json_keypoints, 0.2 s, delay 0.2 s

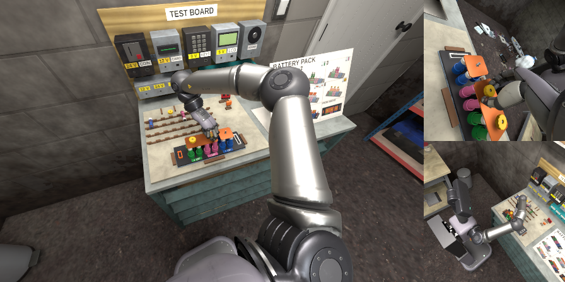R 461 -181 946, 1 0 -100, -93 -38 -1, 27, tips 13 20 105, 20 59 105, 6 59 105, -9 34 56. Base. Head -25 52. Camera 120 -34 1384, 56 -26 -79, -42 -91 0
{"arm": {"points": [460.6, -181.1, 1066.3, 483.3, -172.2, 946.5, 439.6, -189.9, 946.2], "thumb": [13.0, 19.6, 104.8], "index": [19.6, 59.4, 104.9], "middle": [5.5, 59.3, 105.0], "ring": [-8.7, 33.9, 55.6]}, "base": [0.0, 0.0, 0.000], "head": [-0.438, 0.908]}

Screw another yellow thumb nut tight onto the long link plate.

{"arm": {"points": [460.4, -182.6, 1067.3, 462.9, -159.4, 947.3, 457.1, -206.6, 947.4], "thumb": [12.7, 19.6, 104.8], "index": [19.6, 59.5, 104.9], "middle": [5.5, 59.7, 105.0], "ring": [-8.7, 33.9, 55.7]}}
